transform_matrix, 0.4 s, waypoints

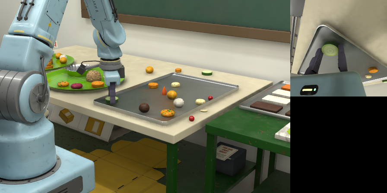R 474 118 22, 0 0 -100, 65 76 0, 41. Camera -417 -755 435, 73 60 -32, 63 -77 0
matrix: -0.760 0.650 0.002 0.474 0.650 0.760 -0.001 0.118 -0.002 0.001 -1.000 0.022; gripper: 0.041

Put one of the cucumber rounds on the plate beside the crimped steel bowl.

matrix: -0.760 0.650 0.002 0.474 0.650 0.760 -0.001 0.118 -0.002 0.000 -1.000 0.050
